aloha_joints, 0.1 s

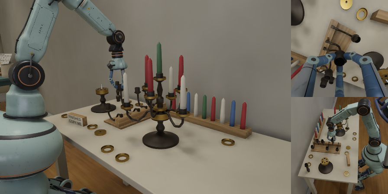R joints 20 10 113 0 47 -90, 374 -159 917, -2 -6 -100, 34 94 -7, 23, tips 0 -20 146, 18 10 146, -16 10 146. Torso joints 189. Base. Camera -556 -895 1172, 82 51 -26, 52 -85 -3
[0.356, 0.167, 1.972, -0.004, 0.827, -1.569, 0.16, 0.000, -0.020, 0.146, 0.018, 0.010, 0.146, -0.016, 0.010, 0.146, 0.189, 0.000, 0.000, 0.000]

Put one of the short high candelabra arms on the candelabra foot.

[0.356, 0.162, 1.969, -0.004, 0.835, -1.568, 0.06, 0.000, -0.006, 0.140, 0.001, 0.000, 0.137, 0.000, 0.001, 0.137, 0.189, 0.000, 0.000, 0.000]
